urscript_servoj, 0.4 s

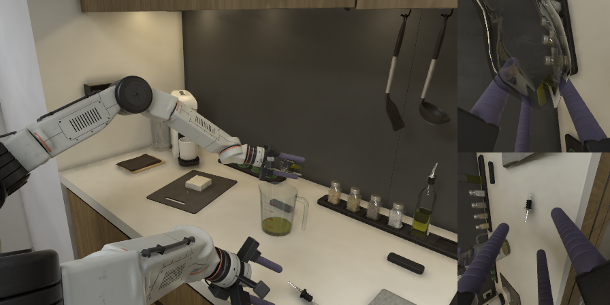R joints 110 13 59 100 34 46 -74, 693 131 98, 65 39 -65, 16 -91 -38, 76. L joints 123 41 -6 66 123 -39 -23, 847 650 172, 97 3 -23, -20 -36 -91, 66. Torso joints 779. Camera 614 -505 657, -1 93 -35, 100 1 0
servoj([1.9184, 0.2296, 1.0222, 1.7450, 0.5998, 0.8030, -1.2972]) # right
rq_move(88) # right
servoj([2.1514, 0.7192, -0.1072, 1.1439, 2.1381, -0.6782, -0.3980]) # left
rq_move(109) # left
set_torso([0.779])

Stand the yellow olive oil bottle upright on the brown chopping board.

servoj([1.9188, 0.2300, 1.0223, 1.7463, 0.5987, 0.8040, -1.2964]) # right
servoj([2.1533, 0.7239, -0.1241, 1.1003, 1.9039, -0.6342, -0.0051]) # left
rq_move(130) # left
